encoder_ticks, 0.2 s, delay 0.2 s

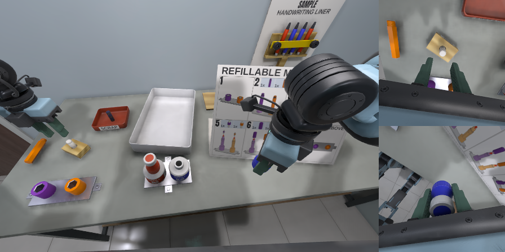R joints 126 49 -82 134 99 -96 -148, 368 -185 930, 1 -1 -100, 80 -60 1, 39. L joints 119 67 -83 99 -90 95 -148, 506 413 894, 0 0 -100, 0 -100 0, 36. Torso joints 348. Base. Camera 212 -2 1246, 66 -2 -75, -3 -100 0
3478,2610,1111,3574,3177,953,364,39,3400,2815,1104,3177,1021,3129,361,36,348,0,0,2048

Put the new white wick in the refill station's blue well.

3489,2609,1118,3573,3189,947,366,30,3426,2809,1049,3165,1024,3094,357,32,341,0,0,2048
